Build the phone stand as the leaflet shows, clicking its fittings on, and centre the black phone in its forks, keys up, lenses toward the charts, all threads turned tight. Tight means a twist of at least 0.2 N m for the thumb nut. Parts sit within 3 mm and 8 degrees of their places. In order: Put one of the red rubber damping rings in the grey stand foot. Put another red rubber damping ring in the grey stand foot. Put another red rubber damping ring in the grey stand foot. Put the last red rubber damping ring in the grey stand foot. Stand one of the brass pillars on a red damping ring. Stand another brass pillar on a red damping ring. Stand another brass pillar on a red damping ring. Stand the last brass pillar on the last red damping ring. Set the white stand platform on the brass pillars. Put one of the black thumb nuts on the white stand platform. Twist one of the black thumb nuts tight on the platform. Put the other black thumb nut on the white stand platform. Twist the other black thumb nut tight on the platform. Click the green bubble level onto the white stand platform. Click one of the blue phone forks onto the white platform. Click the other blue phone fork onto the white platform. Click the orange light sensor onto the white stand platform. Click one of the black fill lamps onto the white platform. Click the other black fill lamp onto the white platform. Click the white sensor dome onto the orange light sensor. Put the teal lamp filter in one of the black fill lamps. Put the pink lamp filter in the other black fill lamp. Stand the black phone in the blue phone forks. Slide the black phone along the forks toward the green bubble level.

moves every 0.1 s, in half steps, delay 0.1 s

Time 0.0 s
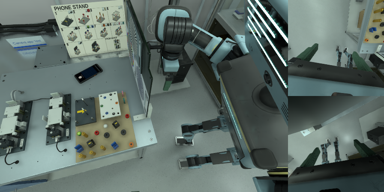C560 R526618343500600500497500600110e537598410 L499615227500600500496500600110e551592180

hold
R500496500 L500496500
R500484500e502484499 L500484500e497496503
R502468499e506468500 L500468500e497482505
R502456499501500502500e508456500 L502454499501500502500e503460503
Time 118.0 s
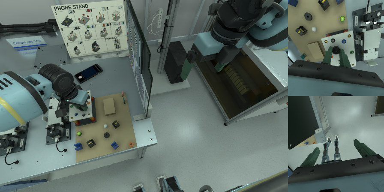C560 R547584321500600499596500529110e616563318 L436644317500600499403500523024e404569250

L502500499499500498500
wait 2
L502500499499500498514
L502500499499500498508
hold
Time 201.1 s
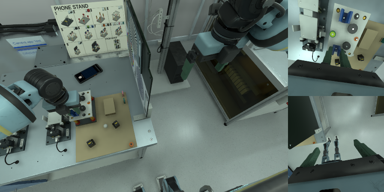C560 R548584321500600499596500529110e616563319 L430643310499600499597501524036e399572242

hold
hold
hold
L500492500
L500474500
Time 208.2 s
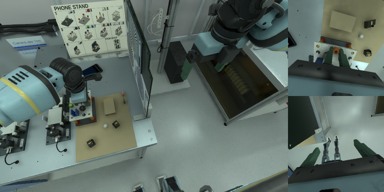C560 R548584321500600499596500529110e616563319 L441645324500600499525499403019e409573257

L501500502500500500507
hold
hold
L499492498
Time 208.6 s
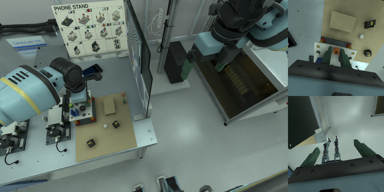C560 R548583322500600500596500529110e616563319 L441645325500600499525499403026e409573257

L499474498
L501464487500496500508
L505466464500490500500
L511480431500482500500e466480455
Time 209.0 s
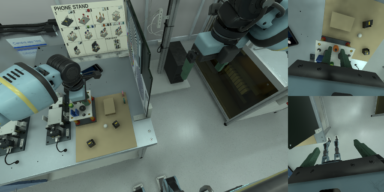C560 R548583322500600499596501529110e616563319 L441640323499600499527499404034e407571254

L514492397500474500500e455484437
L516500378500468500500e451492424
L515504370500466500500e454500419
L517516382499468498500e464506427
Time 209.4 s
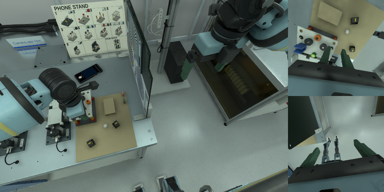C560 R547584321500600499596501529110e616563319 L444638301499600500545501411034e397568238

L514544403498474499500
L510568437498484499500
L505586472498492499500
L500578492
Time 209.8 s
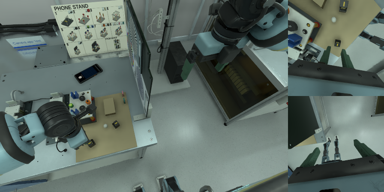C560 R548584321500600499596501529110e616563319 L447649283500600500559500419034e394574231

L499550498500500500500
L500524500
hold
hold
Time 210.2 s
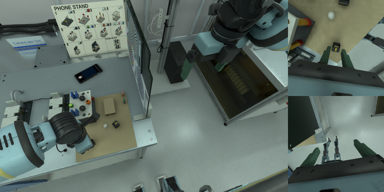C560 R548583321500600500596500529110e616563319 L446658282500600500560500420034e394578232

hold
L502510499500498500500
L502518499500496500500
L500522500500496500500
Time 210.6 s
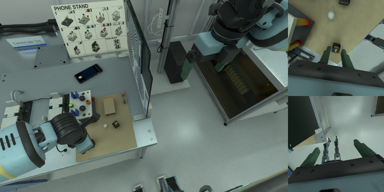C560 R548584321500600499596500529110e616563319 L447660282500600500561500420034e394579233

L498518501500498500483
L500512500
hold
hold
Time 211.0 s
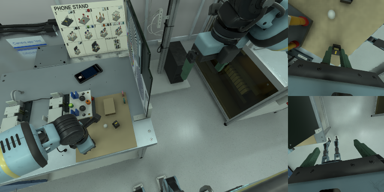C560 R548584321500600500596500529110e616563319 L447662283500600500561500421025e395580233

L500502500
L500488500e498488499
L500466500e495478495
L500426500e493464487
L499394504500502500500e492454486
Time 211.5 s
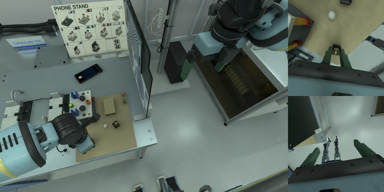C560 R547584322500600499596500529110e616563319 L447657283500600500561500421025e394576232

L493382529500514500500e499448498
L484394558498526501500e509454520
L472426592498540501500e520468544
L469468610498546501500e528486561
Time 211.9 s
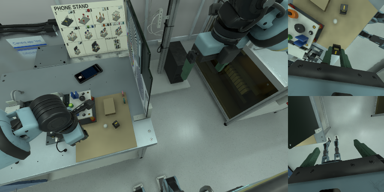C560 R548583321500600500596500529110e616563318 L444634291500600500550500414025e396566235

L474492596500540500500e527498555
L480504567502530501500e521502540
L488528534502516501500
L495544512
